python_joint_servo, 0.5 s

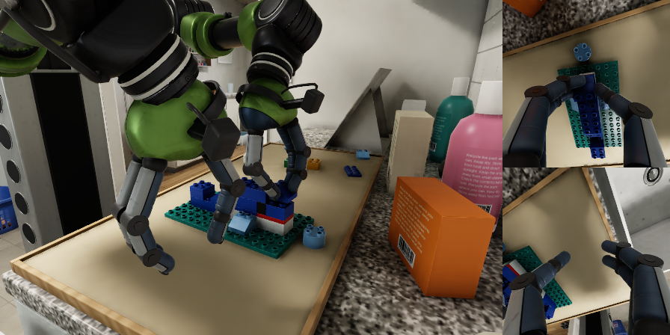R joints 14 22 76 39 -91 100, 616 -281 95, 0 0 -100, -36 -93 0, 43, tips 0 -31 145, 12 29 147, -12 30 146. L joints -26 35 55 33 -78 89, 636 -95 94, 21 4 -98, -33 -94 -11, 18, tips 0 18 145, 12 -10 144, -12 -24 146. Torso joints 803. Base. Camera 793 -476 251, -46 84 -30, 88 48 0
right.servo_j([0.241, 0.386, 1.320, 0.689, -1.584, 1.753])
right.gripper.move(0.043)
right.move_thumb(0.000, -0.031, 0.145)
right.move_index(0.012, 0.029, 0.147)
right.move_middle(-0.012, 0.030, 0.146)
left.servo_j([-0.453, 0.609, 0.964, 0.580, -1.364, 1.546])
left.gripper.move(0.018)
left.move_thumb(0.000, 0.018, 0.145)
left.move_index(0.012, -0.010, 0.144)
left.move_middle(-0.012, -0.024, 0.146)
torso.move(0.803)
base.move(0.000, 0.000, 0.000)

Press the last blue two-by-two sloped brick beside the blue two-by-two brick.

right.gripper.move(0.044)
right.move_index(0.012, 0.030, 0.147)
left.servo_j([-0.457, 0.624, 0.929, 0.575, -1.381, 1.530])
left.gripper.move(0.003)
left.move_thumb(0.000, 0.009, 0.142)
left.move_middle(-0.012, -0.010, 0.142)
